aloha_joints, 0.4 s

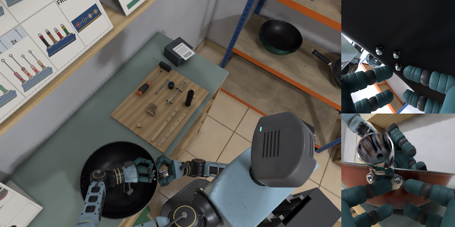R joints -19 -2 -40 88 131 -40 -62, 301 180 60, 41 86 31, 88 -46 11, 13, tips 19 -14 109, 19 15 109, -19 14 109, -19 -15 109. L joints 66 75 -104 104 -18 69 13, 309 170 93, -30 -93 -21, 71 -7 -70, 11, tips 19 14 109, 19 -14 109, -19 -14 109, -19 14 109. Torso joints 726. Base. Camera 105 348 1090, 32 -34 -88, -60 -80 9
[1.149, 1.309, -1.819, 1.814, -0.313, 1.200, 0.231, 0.10, 0.019, 0.014, 0.109, 0.019, -0.014, 0.109, -0.019, -0.014, 0.109, -0.019, 0.014, 0.109, -0.332, -0.040, -0.699, 1.528, 2.287, -0.699, -1.075, 0.12, 0.019, -0.014, 0.109, 0.019, 0.015, 0.109, -0.019, 0.014, 0.109, -0.019, -0.015, 0.109, 0.726, 0.000, 0.000, 0.000]

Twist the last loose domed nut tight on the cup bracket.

[1.287, 1.428, -1.877, 1.963, -0.561, 1.010, 1.303, 0.10, 0.019, 0.014, 0.109, 0.019, -0.014, 0.109, -0.019, -0.014, 0.109, -0.019, 0.014, 0.109, -0.449, -0.051, -0.670, 1.585, 2.262, -0.659, -1.235, 0.12, 0.019, -0.015, 0.109, 0.019, 0.014, 0.109, -0.019, 0.014, 0.109, -0.019, -0.015, 0.109, 0.726, 0.000, 0.000, 0.000]
